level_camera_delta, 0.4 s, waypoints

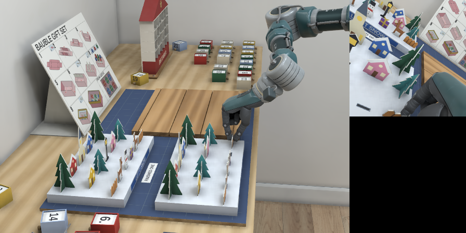R 139 599 1267, -11 99 3, -94 -11 32, 0, tips 15 39 124, 16 53 126, 6 45 63, -10 43 56, -22 42 51. Base. Camera 654, -1 39 92, 100 2 0

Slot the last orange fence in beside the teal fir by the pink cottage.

R500500500500500500503t500494500i499507500m500500502r500499501l500499501
